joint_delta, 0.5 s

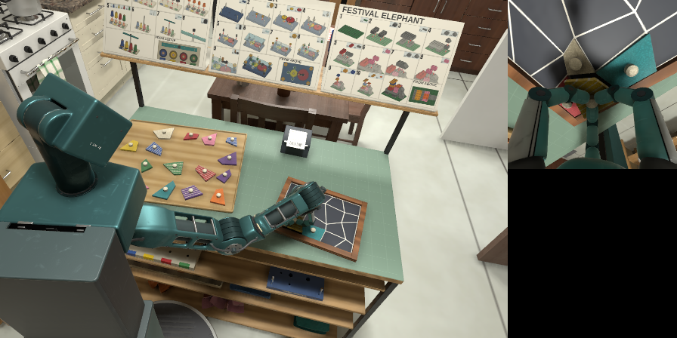R joints 72 51 74 40 -107 124, 312 -493 33, 0 0 -100, -100 -4 0, 11, tips 0 -14 135, 11 6 136, -13 8 136. Torso joints 519. Base. Camera -359 -287 965, 70 -5 -71, 1 -100 8

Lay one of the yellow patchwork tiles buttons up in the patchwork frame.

R499488490496517486489t500509494i488494491m514494490 B500500500
